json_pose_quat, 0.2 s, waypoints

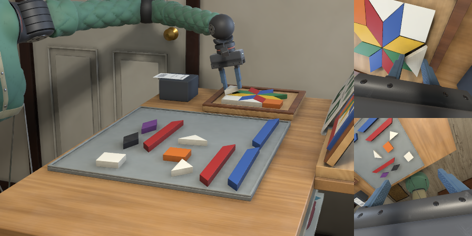R 774 -78 448, 0 0 -100, 0 -100 0, 110. L 641 652 59, 20 7 -98, -92 -33 -21, 39. Camera 1658 -902 508, -60 74 -29, 78 63 0
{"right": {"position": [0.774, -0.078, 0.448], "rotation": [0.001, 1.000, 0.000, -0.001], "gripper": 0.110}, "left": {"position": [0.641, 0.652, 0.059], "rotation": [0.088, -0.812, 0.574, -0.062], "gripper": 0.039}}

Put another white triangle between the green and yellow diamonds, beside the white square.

{"right": {"rotation": [0.001, 1.000, 0.000, 0.000]}, "left": {"position": [0.643, 0.653, 0.050], "rotation": [0.088, -0.812, 0.574, -0.063], "gripper": 0.031}}
